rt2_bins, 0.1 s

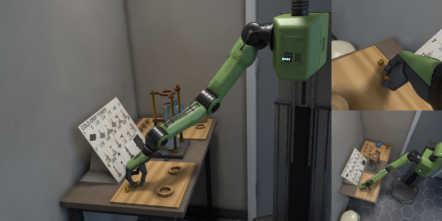R 543 -503 15, 0 0 -100, 60 -80 0, 10, tips 15 33 124, 24 58 125, 6 59 125, -10 40 66. Base. Camera 1536 393 780, -77 -55 -32, -56 82 -8

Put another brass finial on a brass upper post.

0 128 128 129 128 128 128 255 128 128 128 128 127 128 128 128 128 128 128 128 128 128 128
